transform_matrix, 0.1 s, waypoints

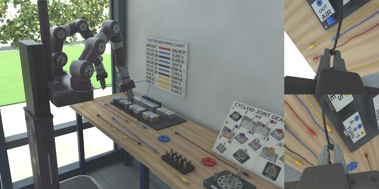R 430 -123 900, 21 -19 -96, 89 -36 27, 12. L 415 239 903, 25 13 -96, -68 -69 -27, 11. Base. Camera -550 -1593 1517, 56 77 -31, 81 -59 1
right matrix: 0.401 0.890 0.215 0.430 0.911 -0.364 -0.193 -0.123 -0.093 0.273 -0.957 0.900; gripper: 0.012
left matrix: 0.693 -0.677 0.246 0.415 -0.716 -0.685 0.133 0.239 0.078 -0.269 -0.960 0.903; gripper: 0.011
base: 0.000 0.000 0.000

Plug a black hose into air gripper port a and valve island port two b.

right matrix: 0.479 0.827 0.295 0.502 0.834 -0.533 0.140 -0.072 0.273 0.179 -0.945 0.881; gripper: 0.000
left matrix: 0.744 -0.517 0.425 0.442 -0.520 -0.846 -0.119 0.199 0.421 -0.132 -0.898 0.894; gripper: 0.000
